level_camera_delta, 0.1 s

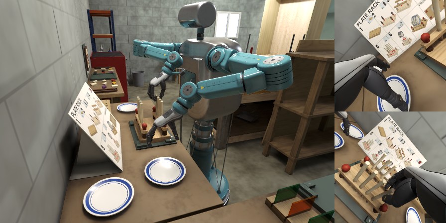R -49 337 976, -2 100 2, -91 -1 -40, 17, tips 15 31 124, 24 63 126, 6 64 125. L -10 412 671, 0 100 0, 95 0 32, 96, tips 15 12 123, 21 -106 124, 4 -106 125. Base. Camera 516, 0 39 92, 100 -1 0

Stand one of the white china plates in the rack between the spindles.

R500497500500500500501t500500500i500500500m500499500 B500500500
